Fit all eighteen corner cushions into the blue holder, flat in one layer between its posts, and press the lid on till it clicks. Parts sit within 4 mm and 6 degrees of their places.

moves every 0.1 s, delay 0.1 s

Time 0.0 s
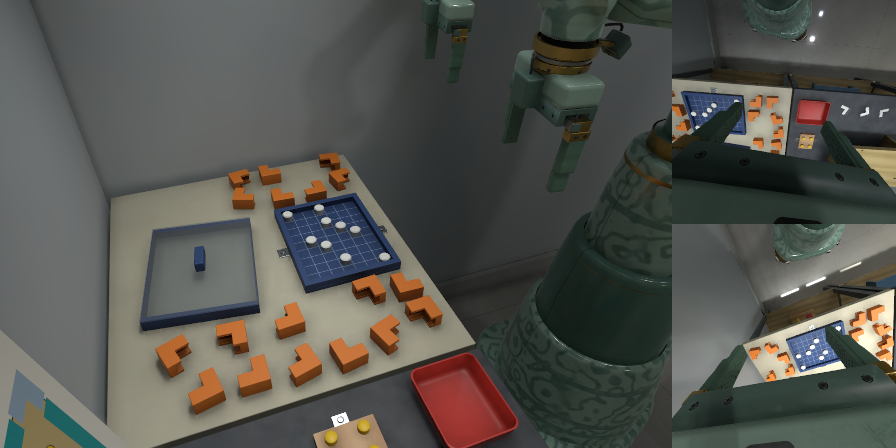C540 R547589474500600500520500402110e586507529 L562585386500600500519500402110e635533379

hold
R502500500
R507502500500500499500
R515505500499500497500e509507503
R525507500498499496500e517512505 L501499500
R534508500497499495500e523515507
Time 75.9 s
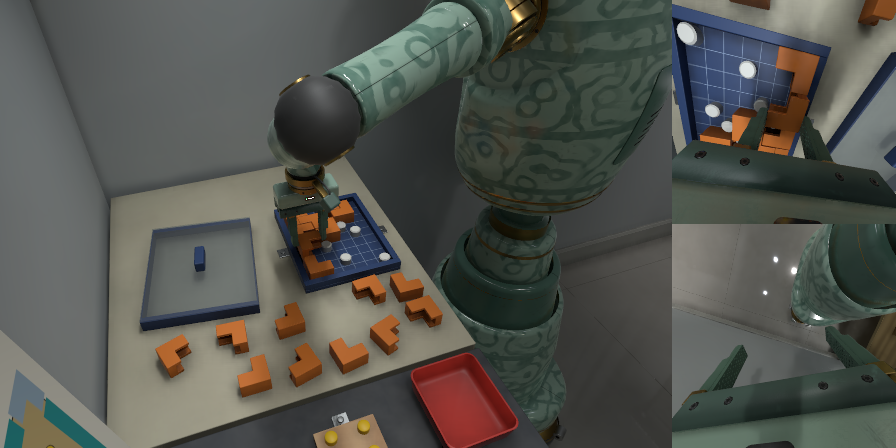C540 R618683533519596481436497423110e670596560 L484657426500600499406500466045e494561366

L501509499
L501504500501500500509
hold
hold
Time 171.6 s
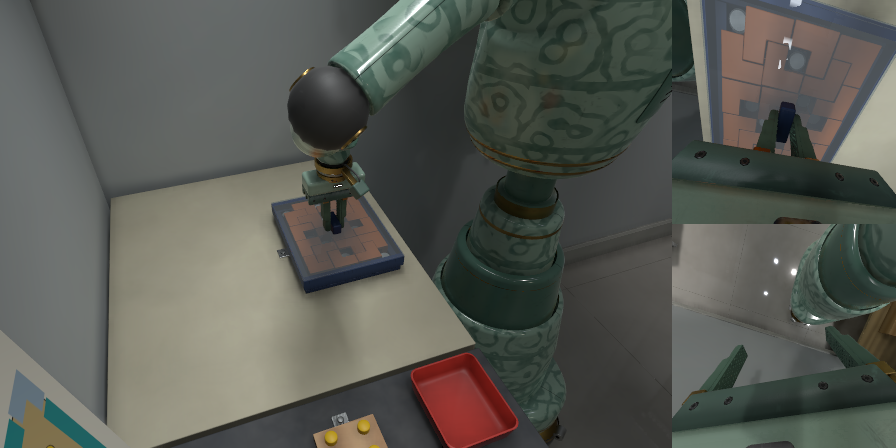C540 R618660533519596481436497423110e668572562 L496656437499600501406499466026e497561375

R500500500
L500493500500500500513
L500479500
L505465505500500500524
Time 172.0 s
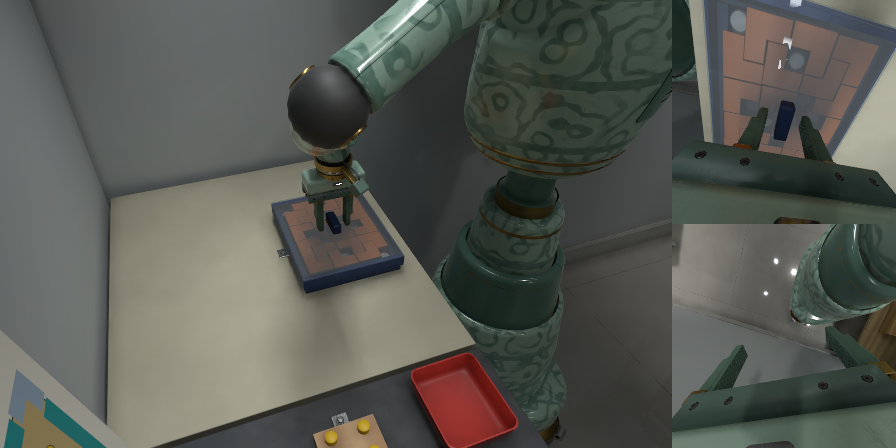C540 R618660533519596481436497423110e668572562 L496655437499600500406499466046e497561375

L513457515
L519458522
L520463525
L517474521
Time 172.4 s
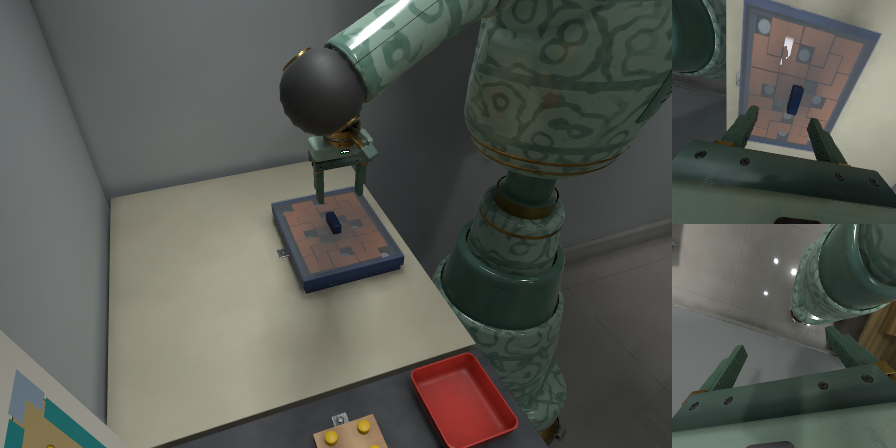C540 R618660533519596481436497423110e668572562 L500638442498600501406499465070e495556374

L512487514
L507496507
hold
hold
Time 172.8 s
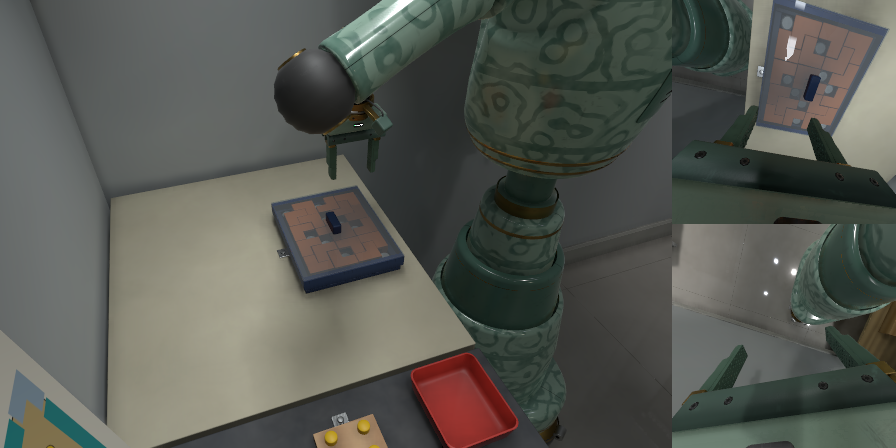C540 R618660533519596481436497423110e668572562 L505631448498600501406499465070e493558379

hold
hold
hold
hold
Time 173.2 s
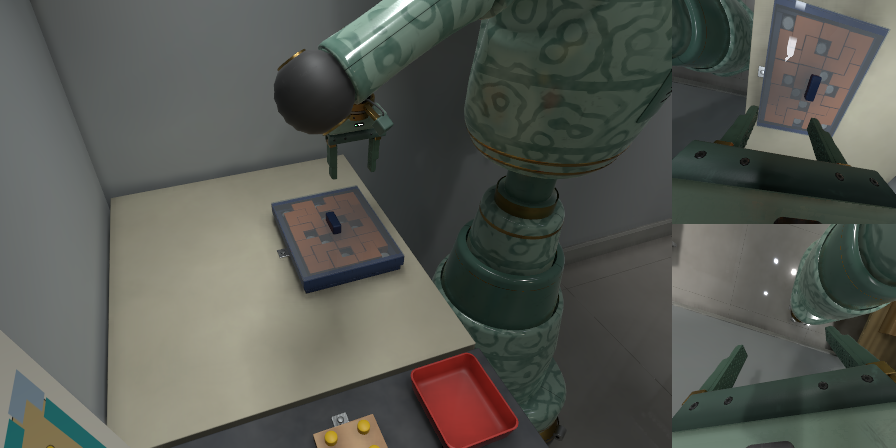C540 R618660533519596481436497423110e668572562 L506631448499600501406499466070e493558379

hold
hold
hold
hold
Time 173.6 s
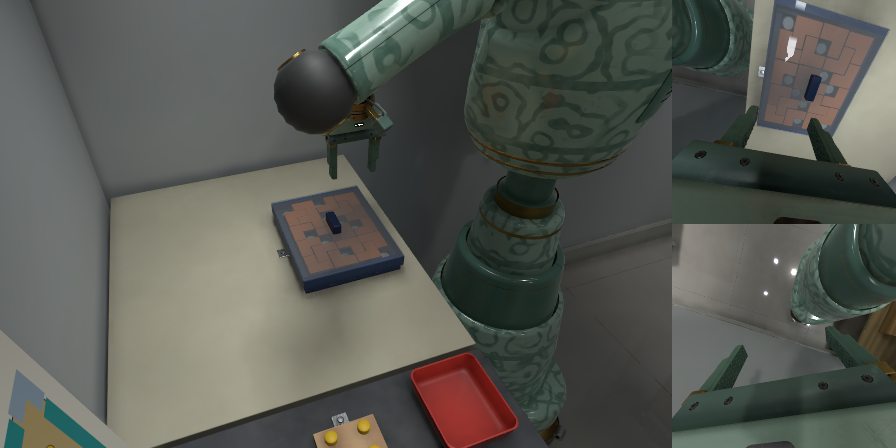C540 R618660533519596481436497423110e668572562 L506631448499600501406499466070e493558379

done
